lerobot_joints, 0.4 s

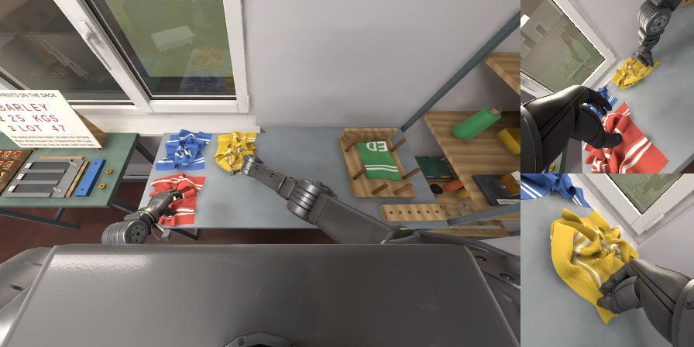R joints 37 -11 -61 31 -5 -37 59, 545 62 13, 0 0 -100, 99 13 0, 0, tips 12 29 105, 19 42 105, 5 40 106, -8 34 53, -17 33 48. L joints -43 15 19 130 36 -43 -17, 310 301 161, 20 -3 -98, -97 13 -21, 41, tips 12 -13 105, 20 -66 105, 5 -66 105, -8 -33 56, -18 -33 50. Torso joints 851. Base. Head 0 62. Camera 115 2 762, 47 0 -88, 0 -100 0
{"right_j1.pos": 37.1, "right_j2.pos": -11.4, "right_j3.pos": -61.4, "right_j4.pos": 30.9, "right_j5.pos": -4.7, "right_j6.pos": -36.9, "right_j7.pos": 59.5, "right_grip.pos": 0, "right_thumb_x.pos": 11.7, "right_thumb_y.pos": 28.7, "right_thumb_z.pos": 104.8, "right_index_x.pos": 19.3, "right_index_y.pos": 41.7, "right_index_z.pos": 105.4, "right_middle_x.pos": 4.5, "right_middle_y.pos": 39.9, "right_middle_z.pos": 105.7, "right_ring_x.pos": -8.3, "right_ring_y.pos": 34.1, "right_ring_z.pos": 52.9, "right_little_x.pos": -17.5, "right_little_y.pos": 32.7, "right_little_z.pos": 48.1, "left_j1.pos": -42.7, "left_j2.pos": 15.2, "left_j3.pos": 18.6, "left_j4.pos": 130.4, "left_j5.pos": 36.3, "left_j6.pos": -43.3, "left_j7.pos": -17.0, "left_grip.pos": 50, "left_thumb_x.pos": 12.4, "left_thumb_y.pos": -12.8, "left_thumb_z.pos": 104.6, "left_index_x.pos": 19.7, "left_index_y.pos": -66.1, "left_index_z.pos": 105.3, "left_middle_x.pos": 5.1, "left_middle_y.pos": -65.9, "left_middle_z.pos": 105.5, "left_ring_x.pos": -8.3, "left_ring_y.pos": -33.4, "left_ring_z.pos": 55.7, "left_little_x.pos": -17.6, "left_little_y.pos": -32.9, "left_little_z.pos": 50.3, "t1.pos": 850.9, "forward.pos": 0.0, "left.pos": 0.0, "turn_left.pos": 0.0, "pan.pos": 0.0, "tilt.pos": 61.9}

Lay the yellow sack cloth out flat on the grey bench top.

{"right_j1.pos": 36.2, "right_j2.pos": -9.4, "right_j3.pos": -61.5, "right_j4.pos": 35.3, "right_j5.pos": -4.7, "right_j6.pos": -39.7, "right_j7.pos": 60.0, "right_grip.pos": 0, "right_thumb_x.pos": 15.1, "right_thumb_y.pos": 49.8, "right_thumb_z.pos": 97.0, "right_index_x.pos": 16.9, "right_index_y.pos": 32.3, "right_index_z.pos": 101.3, "right_middle_x.pos": 4.2, "right_middle_y.pos": 29.8, "right_middle_z.pos": 99.8, "right_ring_x.pos": -8.1, "right_ring_y.pos": 33.9, "right_ring_z.pos": 48.4, "right_little_x.pos": -17.5, "right_little_y.pos": 33.3, "right_little_z.pos": 43.5, "left_j1.pos": -42.6, "left_j2.pos": 15.2, "left_j3.pos": 18.6, "left_j4.pos": 130.5, "left_j5.pos": 36.2, "left_j6.pos": -43.5, "left_j7.pos": -16.9, "left_grip.pos": 50, "left_thumb_x.pos": 13.2, "left_thumb_y.pos": -13.0, "left_thumb_z.pos": 104.6, "left_index_x.pos": 19.8, "left_index_y.pos": -65.6, "left_index_z.pos": 105.3, "left_middle_x.pos": 5.2, "left_middle_y.pos": -65.6, "left_middle_z.pos": 105.7, "left_ring_x.pos": -8.4, "left_ring_y.pos": -33.3, "left_ring_z.pos": 55.6, "left_little_x.pos": -17.3, "left_little_y.pos": -32.9, "left_little_z.pos": 50.4, "t1.pos": 850.5, "forward.pos": 0.0, "left.pos": 0.0, "turn_left.pos": 0.0, "pan.pos": 0.1, "tilt.pos": 61.9}
